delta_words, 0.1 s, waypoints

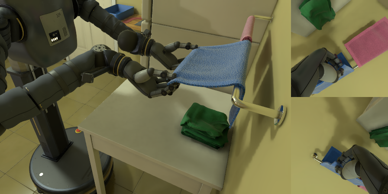R 76 260 411, 78 -50 -38, 45 86 -22, 0, tips 16 42 122, 20 57 125, 4 56 124, -13 52 122, -27 54 109. L 165 262 591, 81 -50 -29, -47 -87 17, 0, tips 16 -44 121, 21 -58 124, 5 -57 124, -13 -54 122, -28 -56 110. Base. Camera 1422, 2 61 79, 100 -4 0

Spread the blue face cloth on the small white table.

R left 7 up 6 away 5 tipnear 2 tipright 3t501507498i500492497m500499499r500500500l500500500 L left 8 up 6 away 5 ccw 1 tipleft 1 open 1t500495498i500505498m499501500r500500500l500500500 B500500500
